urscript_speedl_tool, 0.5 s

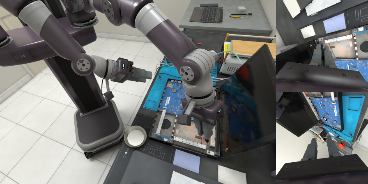R -8 356 406, 85 49 20, -53 73 43, 32. L 164 422 206, 23 93 -27, -60 36 72, 11. Camera 1291, -7 73 68, 99 10 0

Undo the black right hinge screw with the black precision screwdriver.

speedl(in_tool([0.000, 0.000, 0.000, 0.00, 0.00, 0.00]), a=5) # right
rq_move(169) # right
speedl(in_tool([-0.002, -0.003, -0.001, 0.00, 0.01, -2.05]), a=5) # left
rq_move(255) # left
